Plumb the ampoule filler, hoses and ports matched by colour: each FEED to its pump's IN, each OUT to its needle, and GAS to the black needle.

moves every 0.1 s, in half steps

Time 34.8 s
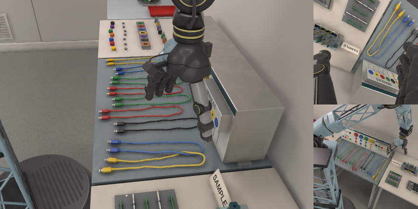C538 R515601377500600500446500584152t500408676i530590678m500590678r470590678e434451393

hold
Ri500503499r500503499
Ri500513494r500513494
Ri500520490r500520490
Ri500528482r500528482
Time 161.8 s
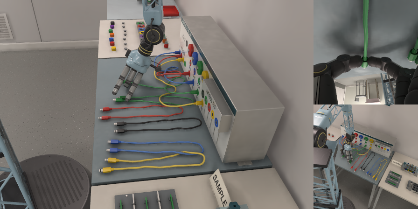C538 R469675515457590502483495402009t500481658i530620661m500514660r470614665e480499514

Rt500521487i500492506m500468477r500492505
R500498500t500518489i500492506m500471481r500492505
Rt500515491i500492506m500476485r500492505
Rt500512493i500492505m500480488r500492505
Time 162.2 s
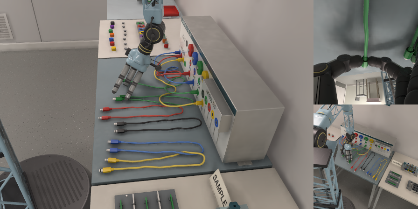C538 R469674515457590503483495402009t500482658i530613667m500514661r470606671e480498513

Ri500492505r500492504
Rt500514492i500495503m500479487r500496502
R500498500t500516490i500494504m500475483
R502480502504498499500t500519488i500494504m500471480r500498500
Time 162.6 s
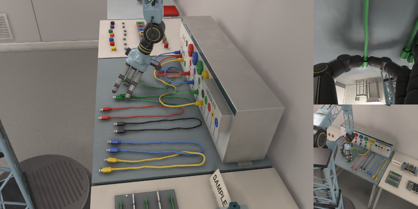C538 R469674515457590503483495402009t500482658i530608670m500514661r470598675e480497514

R505460503507492497500t500521487i500495503m500468477r500498500
R507450503519470490500i500498501r500498501
R509450506529446482500t500517490i500498501m500473482r500495502
R518456509534432477500t500518488i500498501m500471480r500497501
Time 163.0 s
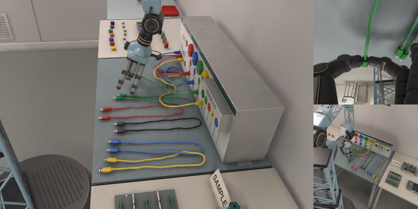C538 R471664516463593506506509401009t500482658i530603673m500514661r470595676e480486506

R525464514534426475500t500520487m500468477e506456424
R528474517534424473500t500523484m500465473r500501500
R528482519531422472500t500525483i500499500m500463470
R528486517527422471500r500501500
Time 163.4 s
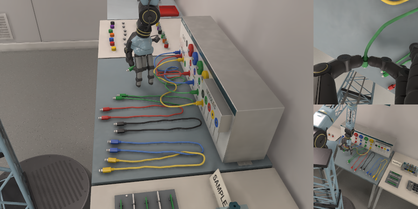C538 R477658520477596512562525426009t500482658i530601674m500514661r470594677e481478491

R530488519525422469500i500498500
R528490517522422467500i500497501
R528492517518422466500i500496502
R528492517516422464500i500496502
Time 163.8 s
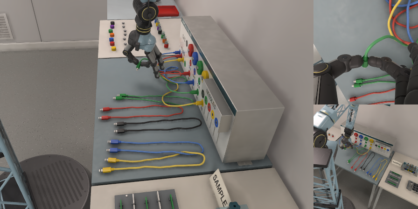C538 R484656524492598519597512480009t500482659i530598675m500514661r470594677e481476484

R526494520511422463500
R528494517509422462500
R528494517507424460500
R528496519502424459500
